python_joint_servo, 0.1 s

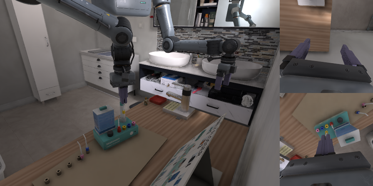R joints 69 54 -108 117 -63 -26 -14, 322 -254 1017, 0 0 -100, -30 -95 0, 3. L joints 15 1 1 85 5 -99 -6, 517 265 1013, 0 0 -100, 0 100 0, 94. Torso joints 671. Base. Camera 823 -595 1320, -69 60 -41, 65 76 0
right.servo_j([1.210, 0.938, -1.891, 2.038, -1.098, -0.453, -0.243])
right.gripper.move(0.003)
left.servo_j([0.258, 0.019, 0.011, 1.475, 0.095, -1.734, -0.110])
left.gripper.move(0.094)
torso.move(0.671)
base.move(0.000, 0.000, 0.000)

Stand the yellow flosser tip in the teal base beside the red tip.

right.servo_j([1.172, 0.921, -1.918, 1.982, -1.021, -0.471, -0.448])
right.gripper.move(0.000)
